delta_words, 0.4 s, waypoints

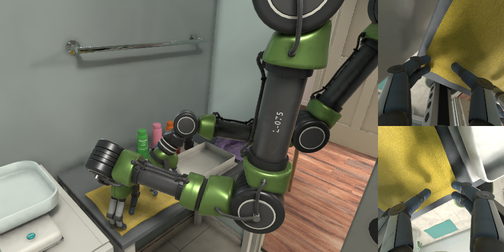R -52 537 685, 3 100 2, 95 -4 31, 40, tips 0 -29 146, 12 28 147, -12 28 147. L -151 558 584, -1 100 -3, 36 3 93, 40, tips 0 29 146, 12 -28 147, -12 -28 147. Base. Camera 581, 2 41 91, 100 -5 0

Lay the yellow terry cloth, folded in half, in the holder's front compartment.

R down 25 near 3 tipaway 0t500500500i500500500m500499500 L down 4 open 1t500500500i500500500m500501500 B500500500
